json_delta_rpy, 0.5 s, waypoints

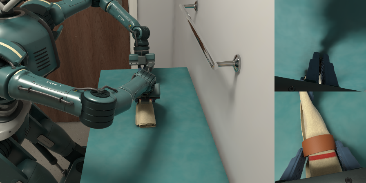R 463 71 32, 0 64 -76, 100 -1 0, 59. L 456 203 40, 2 -38 -93, 100 1 2, 6. Base. Camera 451 -951 679, -2 86 -51, 100 0 -3

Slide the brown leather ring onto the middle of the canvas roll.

{"right": {"position": {"x": 0.2, "y": -5.5, "z": -1.3}, "grip": 0.50}, "left": {"position": {"x": -0.3, "y": 10.5, "z": -15.2}, "rotation": {"roll": 0.5, "pitch": 0.0, "yaw": 0.0}, "grip": 0.04}}
